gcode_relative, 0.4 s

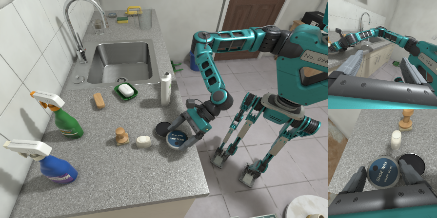R 616 -313 63, 65 -36 -66, -48 -88 0, 82. L 372 61 286, -24 -97 -7, -96 23 12, 94. Camera 911 -161 587, -54 -39 -75, -60 80 1

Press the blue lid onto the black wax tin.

T1 G91 G1 X-27.3 Y-50.8 Z-6.2 A-2.9 B-5.8 C0.1 S72.3
T2 G91 G1 X0.0 Y0.1 Z0.0
